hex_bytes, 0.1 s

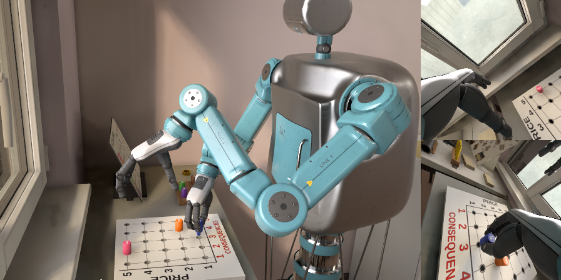R -10 576 1021, 0 100 0, -52 0 -85, 15, tips 16 32 124, 23 63 125, 6 62 124. L -122 380 829, 0 100 0, 96 0 28, 96, tips 15 12 123, 21 -106 124, 4 -106 125. Base. Camera 639, 1 30 95, 100 -4 0

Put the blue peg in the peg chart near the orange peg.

803803806800800800FE8800800800800800800800800800800800800800800800000800800800800800800800800800800800800
